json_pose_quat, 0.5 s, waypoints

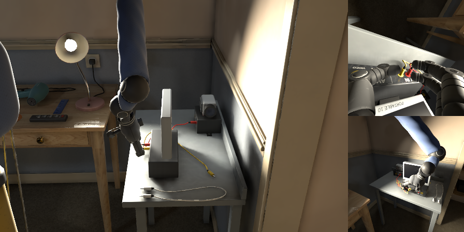R -134 -687 65, 21 -44 -87, 81 -43 41, 23, tips 0 -24 159, 15 22 160, -15 22 160. Base. Camera -954 124 787, 55 -70 -46, -79 -62 0
{"arm": {"position": [-0.134, -0.687, 0.065], "rotation": [0.253, 0.844, 0.472, -0.018], "gripper": 0.023, "thumb": [0.000, -0.024, 0.159], "index": [0.015, 0.022, 0.160], "middle": [-0.015, 0.022, 0.160]}, "base": [0.000, 0.000, 0.000]}

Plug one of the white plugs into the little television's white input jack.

{"arm": {"position": [-0.154, -0.663, 0.075], "rotation": [0.131, 0.682, 0.676, -0.248], "gripper": 0.024}}
